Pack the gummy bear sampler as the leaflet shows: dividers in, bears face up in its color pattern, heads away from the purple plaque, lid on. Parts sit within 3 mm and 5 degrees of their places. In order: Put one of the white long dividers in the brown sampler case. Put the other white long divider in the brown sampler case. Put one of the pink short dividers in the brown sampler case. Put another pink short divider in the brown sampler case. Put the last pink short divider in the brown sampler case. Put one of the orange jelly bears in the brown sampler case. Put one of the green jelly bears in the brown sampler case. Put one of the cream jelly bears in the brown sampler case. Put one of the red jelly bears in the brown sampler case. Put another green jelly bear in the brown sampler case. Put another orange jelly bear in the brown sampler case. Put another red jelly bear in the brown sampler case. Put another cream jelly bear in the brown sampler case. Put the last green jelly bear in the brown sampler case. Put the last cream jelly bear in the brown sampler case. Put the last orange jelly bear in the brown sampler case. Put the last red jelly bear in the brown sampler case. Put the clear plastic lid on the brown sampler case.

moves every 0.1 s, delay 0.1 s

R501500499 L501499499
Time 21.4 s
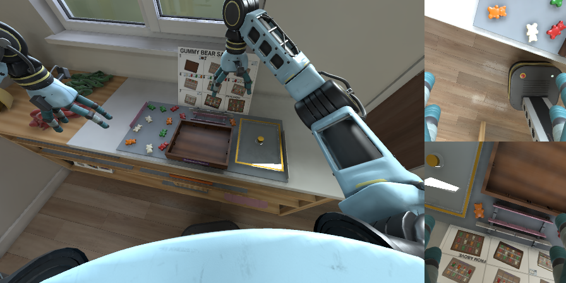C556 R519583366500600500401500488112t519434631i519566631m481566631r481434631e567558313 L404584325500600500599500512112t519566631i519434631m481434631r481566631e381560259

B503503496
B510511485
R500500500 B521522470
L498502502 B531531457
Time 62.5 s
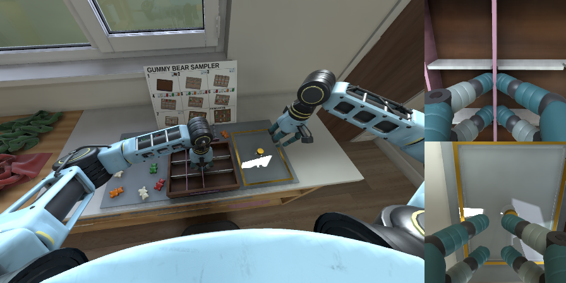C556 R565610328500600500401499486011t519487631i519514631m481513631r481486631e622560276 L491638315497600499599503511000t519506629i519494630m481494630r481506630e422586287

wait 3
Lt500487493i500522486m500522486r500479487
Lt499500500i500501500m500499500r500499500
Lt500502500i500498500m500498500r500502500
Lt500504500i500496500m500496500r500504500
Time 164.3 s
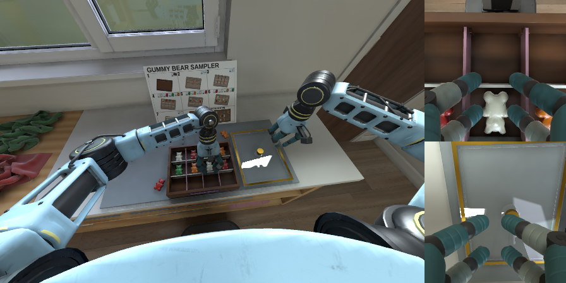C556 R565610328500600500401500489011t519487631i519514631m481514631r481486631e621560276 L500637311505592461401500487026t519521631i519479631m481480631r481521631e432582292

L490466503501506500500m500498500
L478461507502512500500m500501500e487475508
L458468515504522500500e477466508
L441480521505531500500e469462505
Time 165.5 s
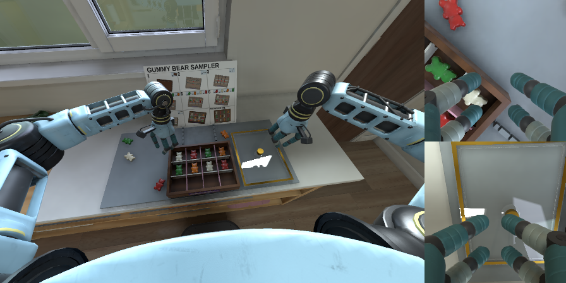C556 R565611328500600500401500489011t519487631i519514631m481514631r481486631e622560276 L451624330484597483429501570027t519522631i519479631m481479631r481521631e406564288

L419499529505543494500
L418500528504543494500
L418499528503542494500
L418500529503542494500
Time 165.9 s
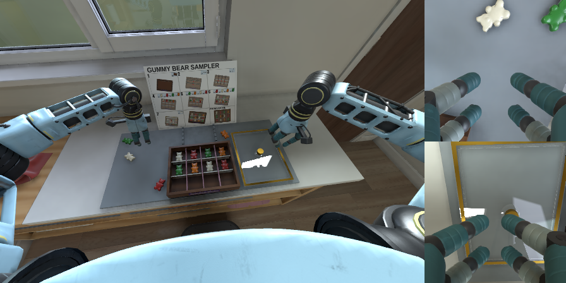C556 R565610328500600500401500489011t519487631i519514631m481514631r481486631e622560276 L429624339486599493462501593028t519522631i519478631m481478631r481521631e395561279

L419501529502542493500
L421504528502540493500
L431515524501535494500
L443526519501529496500
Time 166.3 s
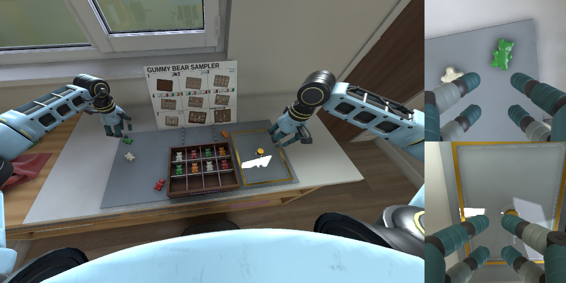C556 R565610328500600500401500489011t519487631i519514631m481514631r481486631e622560276 L402625349494600499511501599028t519522631i519478631m481478631r481521631e391560275

L462532512501520498500
L478531506
L490522502
hold
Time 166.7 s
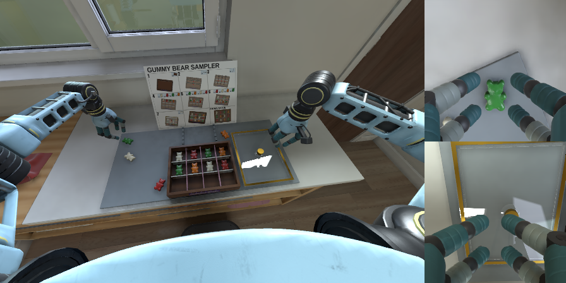C556 R565610328500600500401500489011t519487631i519514631m481514631r481486631e622560275 L390634353497600500532500595028t519522631i519478631m481478631r481521631e394563277

hold
L500502499
L500501499
hold
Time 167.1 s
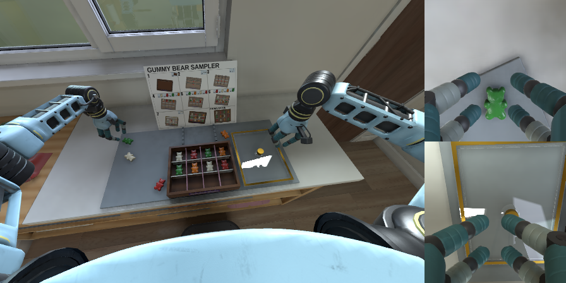C556 R565610328500600500401500489011t519487631i519514631m481514631r481486631e622560276 L389636354497600501533500595028t519522631i519478631m481478631r481521631e394565278

L500501499
L501507499
L502514498500499500500
L502520498
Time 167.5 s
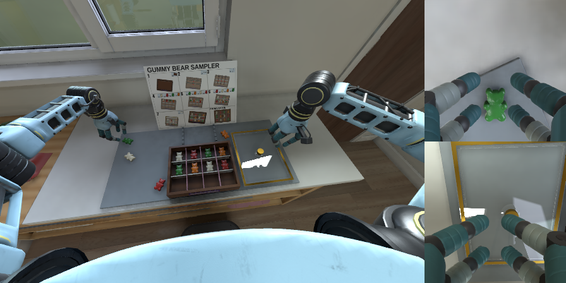C556 R565610328500600500401500489011t519487631i519514631m481514631r481486631e622560276 L389637354497600501533500595028t519522631i519478631m481478631r481521631e395565278

L501521498
L501517499
L501512499t500495500i500506500m500505500r500495500
L501507499
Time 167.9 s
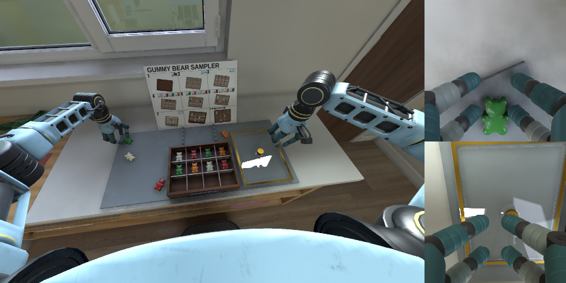C556 R565610328500600500401500489011t519487631i519514631m481514631r481486631e622560276 L390643354497600501532500595028t519522631i519478631m481478631r481521631e396568279

L500504498t500495500i500506500
L500503498t500495500i500506500m500505500r500495500
Lt500495500i500506500
Lt500495500i500506500m500505500
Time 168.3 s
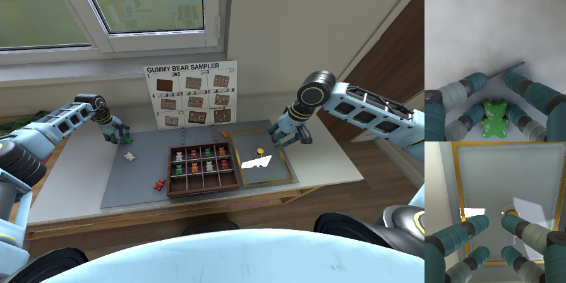C556 R565610328500600500401500489011t519487631i519514631m481514631r481486631e622560276 L390644354497600501532500595014t519515631i519485631m481481631r481519631e397568280

Lt500495500i500506500m500506500r500494500
Lt500495500i500506500
Lt500495500i500506500m500507499r500493499
Lt500494500i500505500m500508499r500492499
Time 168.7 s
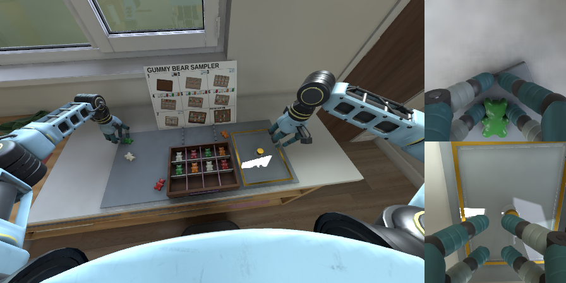C556 R565611328500600500401500489011t519487631i519514631m481514631r481486631e622560276 L390644354497600501532500595001t519509631i519492631m481482632r481519632e397568280

Lm500503499r500491499
Lt500498499i500504498m500506498r500493498
Lt500498498i500506497m500507497r500492497
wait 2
Li500504498
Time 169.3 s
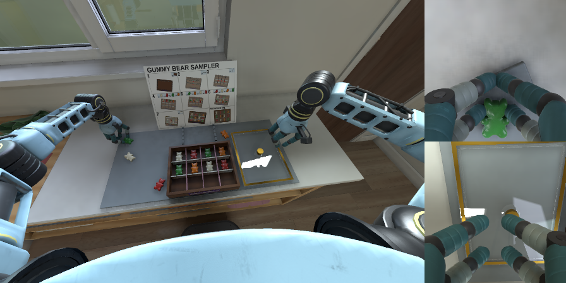C556 R565611328500600500401500489011t519487631i519514631m481514631r481486631e622560276 L390644354497600502532499595000t519507631i519494631m481483631r481518632e397568280

L500502498
L500493497
L501483497
L505468496500502501500
L513458493500505500500
L529457488500509500500
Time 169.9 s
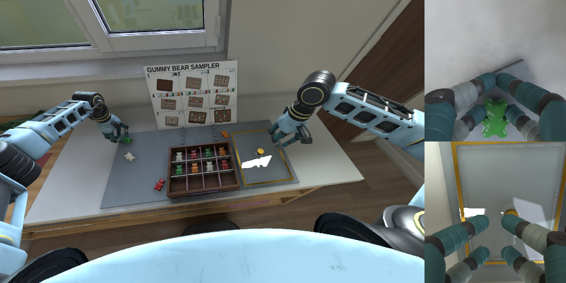C556 R565610328500600500401500489011t519487631i519514631m481514631r481486631e622560275 L390640353497600501532500595000t519507631i519494631m481483631r481517632e395567278

L544463482500514500500
L559475477500519500500e488488488
L569486473499522500500e493491493
L576494469499524500500
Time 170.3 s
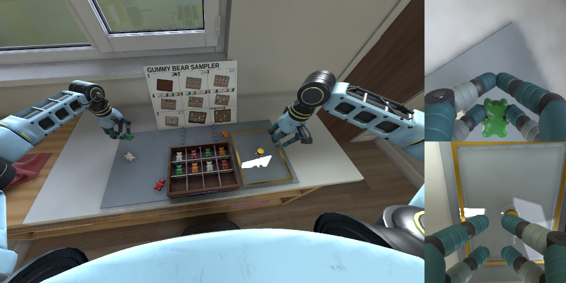C556 R565610328500600500401500489011t519487631i519514631m481514631r481486631e622560276 L402629350496600503544499590000t519507631i519494631m481483631r481517632e390562273

L579497468499525499500
L581499467499526499500
L581500468499526499500
L581500468499526499500
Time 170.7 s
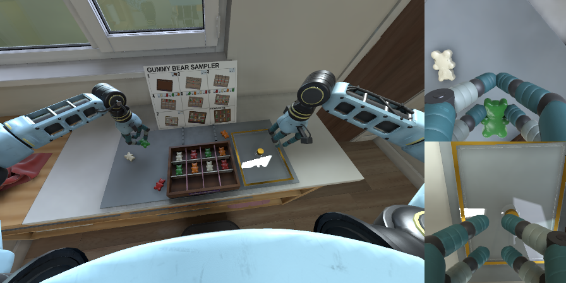C556 R565610328500600500401500489011t519487631i519514631m481514631r481486631e622560276 L425627341496600504566500575000t519507631i519494631m481483631r481517632e389561273

L581500468499526499500
L581500467499526499500
L580500467499526499500
L580499468499526499500
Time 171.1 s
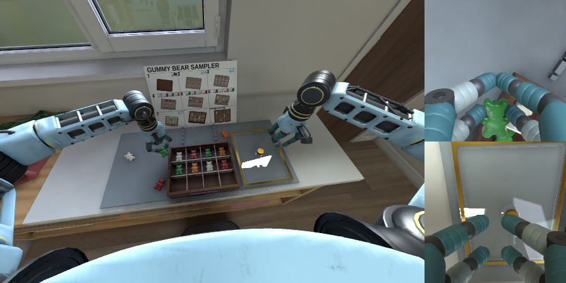C556 R565610328500600500401500489011t519487631i519514631m481514631r481486631e622560276 L450627331497600504584500554000t519507631i519494631m481483631r481517632e395562279

L580499468500525499500
L580499468501524500500e548503531
L580500467504522500500
L579500467512517501500
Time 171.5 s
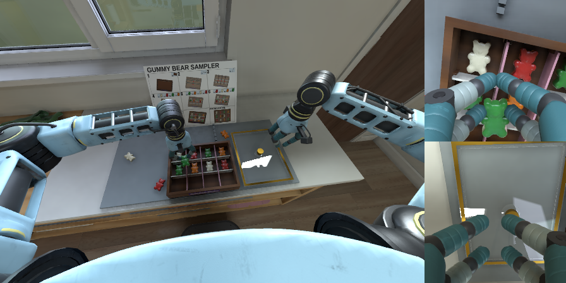C556 R565610328500600500401500489011t519487631i519514631m481514631r481486631e622560276 L476627322498600504596501530000t519507631i519494631m481483631r481517632e407564289

L578500467520511501500
L574500468526506501500
L568499469527503500500
L556499474524501500500
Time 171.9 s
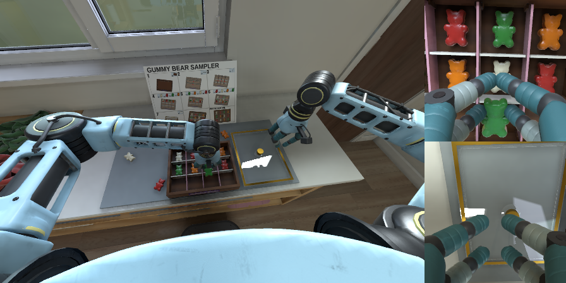C556 R565611328500600500401500489011t519487631i519514631m481514631r481486631e621560276 L500628313497598521599500515000t519507631i519494631m481483631r481517632e426565297

L542499480519501499500
L525499488
L512499494506500499500
L504500497
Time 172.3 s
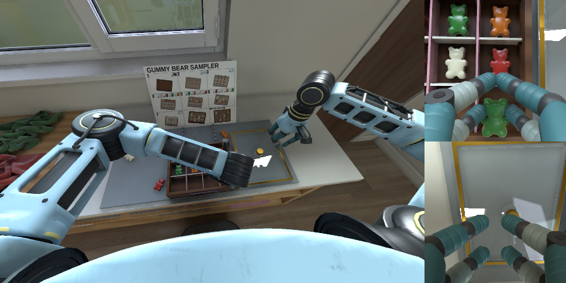C556 R565611328500600500401500489011t519487631i519514631m481514631r481486631e621560276 L515627307497591542599497513000t519507631i519494631m481483631r481517632e443566299

hold
hold
hold
L498505500500500499500
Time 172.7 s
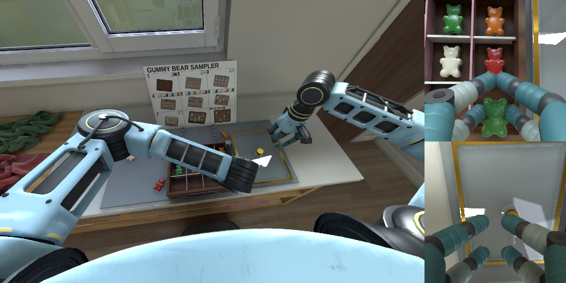C556 R565611328500600500401500489011t519487631i519514631m481514631r481486631e621560276 L517628306497590544599497513000t519507631i519494631m481483631r481517632e445566299

L497511500500499498500
L497516501
L498518500
L499518500
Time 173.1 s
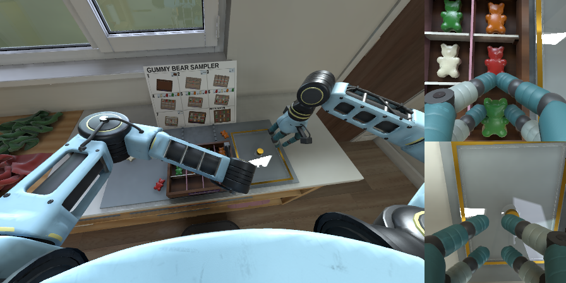C556 R565611328500600500401500489011t519487631i519514631m481514631r481486631e621560276 L516631307498590544599495514000t519507631i519494631m481483631r481517632e444567299

L499517499
L499512499t500501500i500500499m500504499r500496499
Lt500508500i500491500m500499500r500500499
Lt500513500i500486500m500496500r500503499
